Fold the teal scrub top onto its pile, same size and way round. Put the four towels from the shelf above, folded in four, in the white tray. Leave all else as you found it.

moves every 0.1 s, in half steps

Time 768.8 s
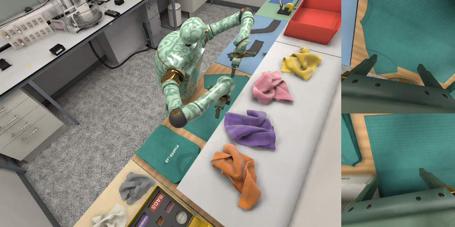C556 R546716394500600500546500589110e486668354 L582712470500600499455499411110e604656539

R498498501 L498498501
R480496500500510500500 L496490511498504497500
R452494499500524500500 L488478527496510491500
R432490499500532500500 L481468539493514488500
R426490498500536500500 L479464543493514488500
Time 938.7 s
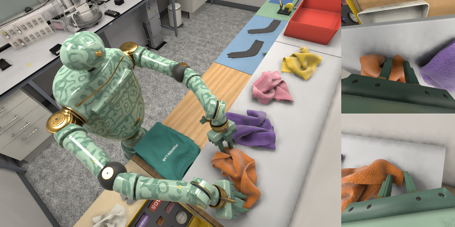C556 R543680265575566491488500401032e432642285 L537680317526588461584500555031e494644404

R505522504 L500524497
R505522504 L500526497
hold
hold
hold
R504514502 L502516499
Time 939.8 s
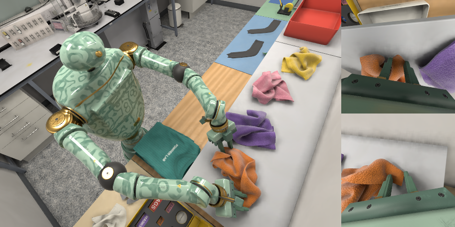C556 R544680266575565491488500401032e431642285 L537680317526588460584500555031e494644404

R500506500500500503490 L500506500501500502490
R500506500500500503490 L500506500501500502490
R500506500498500501490 L500506500501500502490
R502506499500500500490 L500506500500500500490
R500506497500500500494 L500506500502500499493
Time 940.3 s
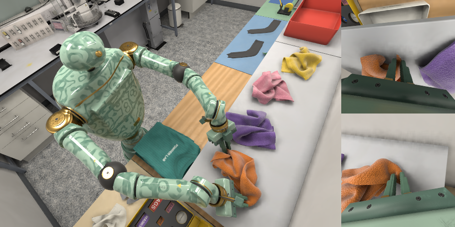C556 R544680266575565491488500401012e432642285 L537680317526588460584500555012e494644404

R500506497498500501494 L503506500503500500494
hold
hold
L500506500500500500500
R499506498501500502490 L500506500500500500490
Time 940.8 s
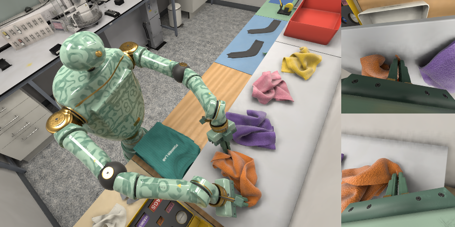C556 R544680266576565491488500401004e432642285 L537680317526588461584500555005e494644404

hold
hold
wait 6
R489482498500502503500 L500484503
R479458498500504503500 L498460504500498500500
R472440499500504503500 L494444505500496500500
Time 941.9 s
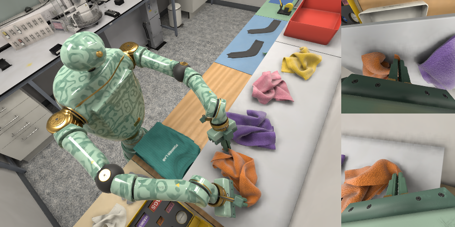C556 R542676266575566490487500401004e429640282 L537676317526588461583500555004e495642405

R470436503500504503500 L490442507500496500500
R467440502501504504500 L492444509500496500500
R466446501501504504500 L493446510499494498500
R460450497501504504500 L491450512
R456450498502504506500 L488450511499496498500
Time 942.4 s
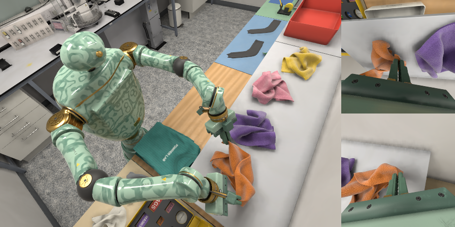C556 R534663266573568487483500401004e421630276 L535663319528588461581500558004e496636406

R454450499502506506500 L488450511499496498500e504468512
R456452501502506506500 L490450513499494498500
R456452501502506506500 L490450513
R456450498502504506500 L490450510497496500500
R456450498500506507500 L490450510499494498500
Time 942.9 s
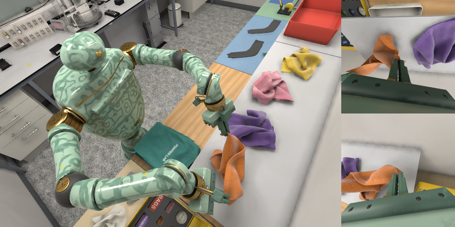C556 R521648266568572485478501402004e413621271 L532649323530587461579500562004e496628409

R456452498500506507500 L488450511499494498500
R454450499502506506500 L490450513499496498500
R454450499502506506500 L490450513499496498500
R457450499501506504500 L490450513499494498500
R457452499501506504500 L488450511499494498500
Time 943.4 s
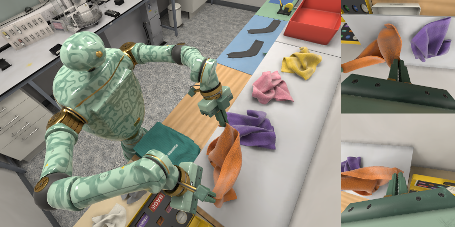C556 R510636265564575482473500404004e405613269 L530636326533586461576500565004e496621410

R454452499502504506500 L488450511497496500500
R454450499500504507500 L490450513499496498500
R456450498500506507500 L490450513499494498500
R460454500502506506500 L491454512499494498500
R474472499 L493470508
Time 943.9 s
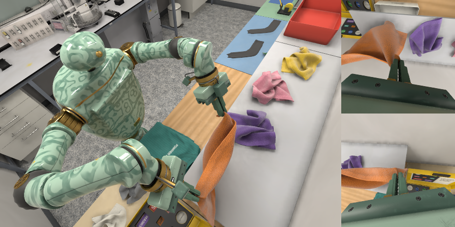C556 R499624265559578481469500405004e399606270 L527624328536585462574500568004e494613411

R490490500 L497488502
hold
hold
hold
hold
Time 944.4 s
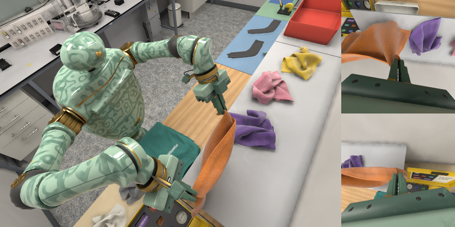C556 R497622265558579481468500405004e398605270 L527622329536585462573500568004e493612411

R498498501
R498498501500502500500 L498500501
hold
hold
hold
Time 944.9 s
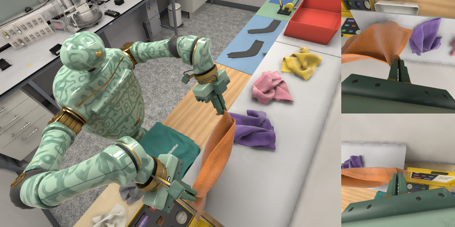C556 R497622265558579480468500405004e398605270 L526622329536585462573500568004e493612411

hold
hold
hold
hold
hold
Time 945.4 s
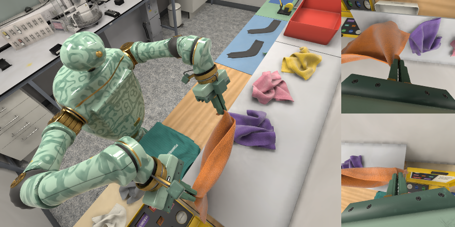C556 R497622265558579480468500405004e398605270 L526622329536585462573500568004e493612411

hold
hold
hold
hold
hold
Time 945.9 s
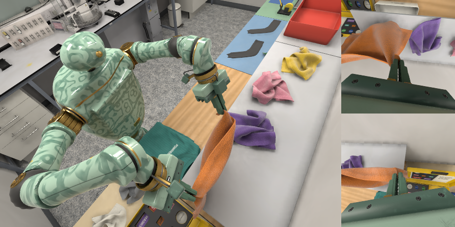C556 R497622265558579480468500405004e398605270 L526622329536585462573500568004e493612411

hold
hold
hold
hold
hold
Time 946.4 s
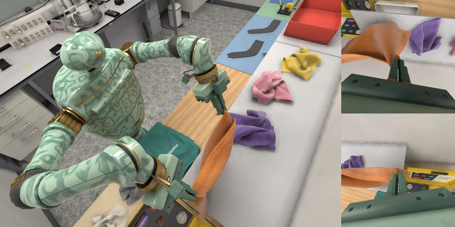C556 R497622265558579480468500405004e398605270 L526622329536585462573500568004e493612411

hold
hold
hold
hold
hold
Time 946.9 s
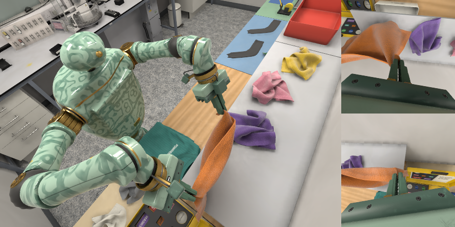C556 R497622265558579480468500405004e398605270 L526622329536585462573500568004e493612411

hold
hold
hold
hold
hold
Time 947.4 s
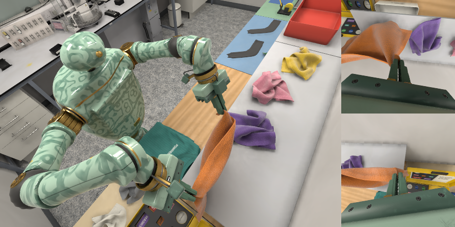C556 R497622265558579480468500405004e398605270 L526622329536585462573500568004e493612411

hold
hold
hold
hold
hold
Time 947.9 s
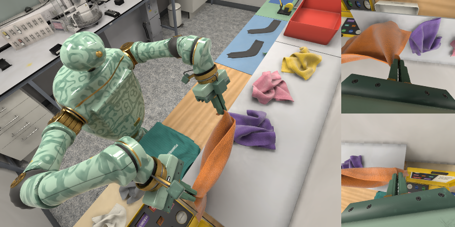C556 R497622265558579480468500405004e398605270 L526622329536585462573500568004e493612411

hold
hold
R492494516501502504500 L494492515505508496500
R484486529500502507500 L489486526512516493500
R482482536500504510500 L488482534516518491500
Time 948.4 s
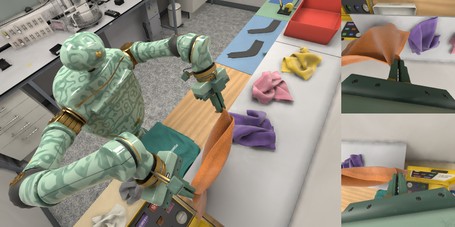C556 R496621267556580480467500406004e398603271 L526621331536586463577495564004e494612412

R482482536501504512500 L488482534518520491500
R481484534503504510500 L487482532518520491500
R482484533503502510500 L488484531518520491500
R481486534503502510500 L488486531517520492500
R483488538502502509500 L488488534517520492500
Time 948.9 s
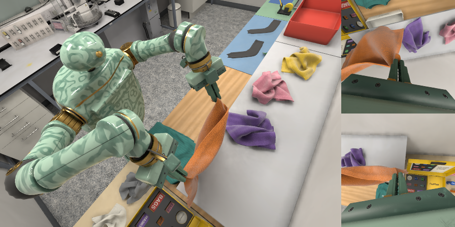C556 R492617276549585481465499406004e400597275 L523617339537588469585481549004e494608416

R484496539500502507500 L487494537516520491500
R486504538499500506500 L487502540514522492500
R486508538 L486508538514524495500
R487508540500498503500 L486508538514524495500
R484506539500498503500 L486508538514522495500
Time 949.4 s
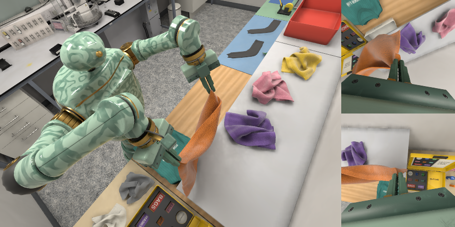C556 R488617286545587480465497406004e400595276 L520617349537589473591470528004e497609425

R484506539498498504500 L487506540515522494500
R485506541498498504500 L487506540515524494500
R487508540498498504500 L486506538514524495500
R487508540500498503500 L486508538514522495500
R486508538501498504500 L487508540514522495500
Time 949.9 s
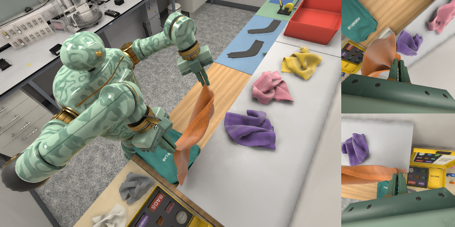C556 R485619297542588480467494406004e400593278 L516620360538590477592462502004e499609433

R484506539499498506500 L487506540514524492500
R485506541 L486506538514524492500e500494537
R485508541498498504500 L486506538514522495500e497488540
R486508535 L487506537514520495500
R491504522 L492502523508514497500
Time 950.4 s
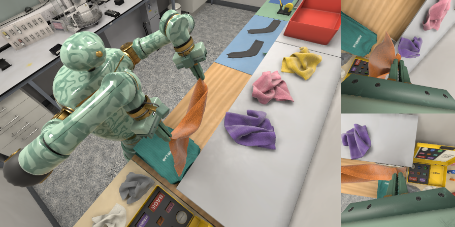C556 R481622307539590480469492405004e402592280 L513622370539590480588457479004e499609443

L496500508504506499500
R498500501
L499500498
hold
hold
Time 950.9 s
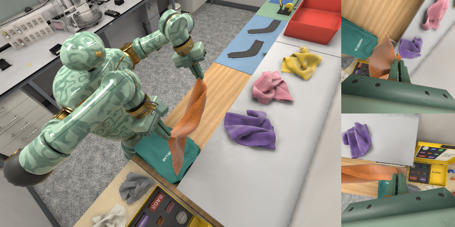C556 R481622308539590480469493405004e402592280 L512622371539590481587457476004e499609444

hold
L500500500
hold
L500498500
hold
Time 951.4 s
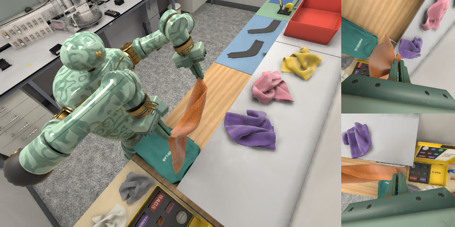C556 R481622308539590480469493405004e402592280 L513622371539590481587457476004e500609444

L498498501500502500500
hold
hold
hold
hold
